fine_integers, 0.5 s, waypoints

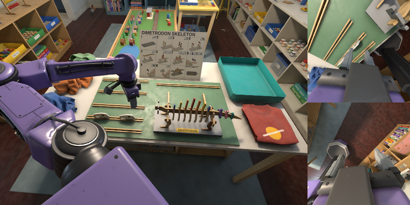R 416 -568 379, 0 0 -100, 0 -100 0, 94. L 320 442 156, 0 0 -100, -29 -96 0, 35. Base. Head 47 50. Camera 102 57 675, 43 47 -77, 74 -68 0
41596,-56843,37911,31416,-3,-3,9400,32042,44244,15630,-31048,4540,-23,3522,0,0,0,8269,8775

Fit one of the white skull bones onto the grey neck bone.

41603,-56848,37897,31413,-8,-6,9400,30071,45882,9083,-29178,11611,-20,3522,-3,3,1,8256,8770
